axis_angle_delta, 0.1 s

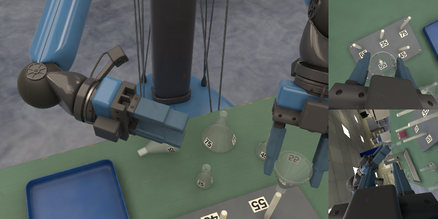R 647 -156 1023, 49 86 -9, -18 0 -98, 40. L 730 -4 999, 44 -24 -87, -48 -88 0, 54. Camera 958 -234 1439, -64 12 -76, 18 98 0

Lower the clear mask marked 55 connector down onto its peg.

right position: 0.0 0.0 0.1; rotation: 0.37 -0.47 0.80 0.1
left position: 0.0 0.0 0.0; gripper: 4.8
